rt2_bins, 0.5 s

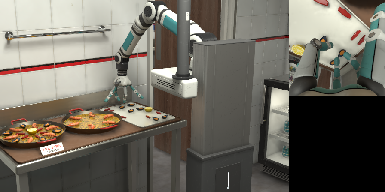R 672 117 82, 0 0 -100, 99 -16 0, 41, tips 0 -29 146, 112 -36 130, 16 23 147, -17 23 147, -109 -36 132. Base. Camera -1373 1090 705, 85 -46 -26, -48 -88 0

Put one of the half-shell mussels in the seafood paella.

0 176 69 118 128 128 98 188 128 128 128 128 128 128 128 128 128 128 128 128 128 128 128 128 128 128
